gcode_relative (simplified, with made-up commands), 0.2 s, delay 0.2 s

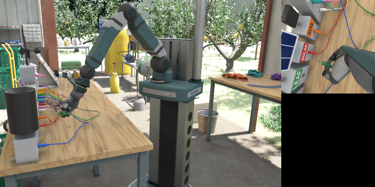R 599 -201 86, 84 15 -52, -39 -50 -77, 0, tips 18 36 106, 18 57 108, 6 45 63. Base. Camera 1286 722 482, -79 -55 -25, -57 82 1

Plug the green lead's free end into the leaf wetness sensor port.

G91 G1 X30.4 Y15.4 Z-16.0 A1.5 B0.3 C-0.4 S0.2
M100 (thumb) -0.8 -1.1 1.1
